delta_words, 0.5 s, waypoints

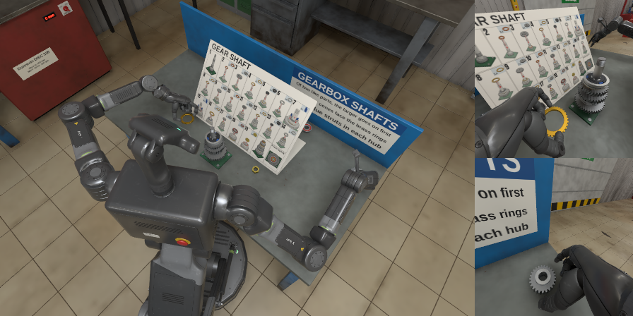R 518 1081 547, 1 87 50, 100 0 -2, 54, tips 15 -1 125, 15 94 125, 7 44 74, -10 40 66, -21 39 60. L -234 1003 794, 21 86 -46, -91 0 -42, 35, tips 15 -13 112, 15 -81 113, 7 -45 63, -10 -42 56, -22 -42 51. Base. Camera 1924, -1 86 51, 100 1 0

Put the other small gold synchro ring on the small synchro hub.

R right 0 close 1t500500500i500500500m499500499r500500500l500500500 L right 96 up 113 near 89 cw 29 close 16t500490498i501510498m500500500r500500500l500500500 B500500500
